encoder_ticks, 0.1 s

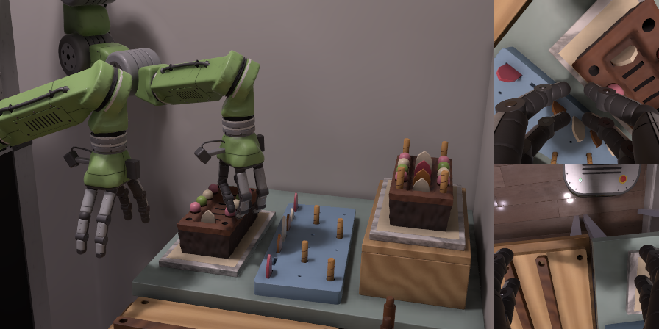R joints -10 -58 83 85 124 142 44, 338 -154 117, 0 0 -100, 0 100 0, 126, tips 18 -74 147, 18 74 147, -18 74 147, -18 -74 147. L joints -24 -7 78 31 42 -127 29, 509 25 117, 4 4 -100, -77 63 0, 13, tips 18 15 146, 18 -15 147, -18 -14 147, -18 14 147. Torso joints 777. Base. Camera 919 -1035 587, -34 89 -32, 93 36 0
1936,1386,2996,3015,3462,3667,2551,126,18,-74,147,18,74,147,-18,74,147,-18,-74,147,1780,1969,2941,2404,2524,603,2374,13,18,15,146,18,-15,147,-18,-14,147,-18,14,147,777,0,0,2048

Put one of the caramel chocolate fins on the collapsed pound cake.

1936,1385,2996,3015,3462,3667,2550,126,18,-74,147,18,74,147,-18,74,147,-18,-74,147,1843,2052,2904,2318,2589,647,2486,13,18,15,147,18,-15,147,-18,-14,147,-18,14,147,777,0,0,2048
